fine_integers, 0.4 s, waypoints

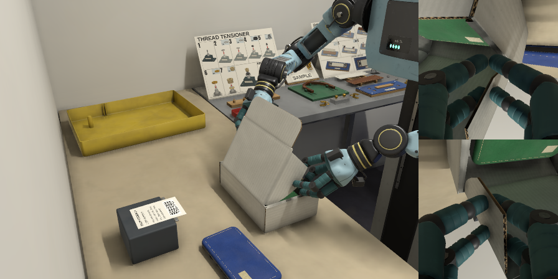R 491 -229 147, 70 30 -65, -11 94 32, 0, tips 18 -6 129, 19 6 131, -19 8 132, -19 -5 131. L 513 0 109, 58 -58 -58, 55 80 -25, 0, tips 19 8 131, 19 -8 131, -19 -7 128, -19 9 128. Base. Camera 1096 487 607, -50 -74 -45, -82 57 -3
49128,-22925,14707,320,23108,4325,0,1834,-616,12872,1857,646,13090,-1857,785,13225,-1857,-492,13055,51272,-9,10898,5357,21885,-6105,0,1857,816,13115,1857,-791,13120,-1857,-734,12832,-1857,864,12829,0,0,0

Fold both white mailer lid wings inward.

49045,-22973,14754,311,23034,4394,0,1881,-831,12877,1857,864,13099,-1857,1001,13231,-1857,-716,13068,51164,-97,10632,5379,21881,-6118,12,1857,757,13106,1857,-857,13116,-1857,355,12273,-1857,-269,12280,-9,29,-4
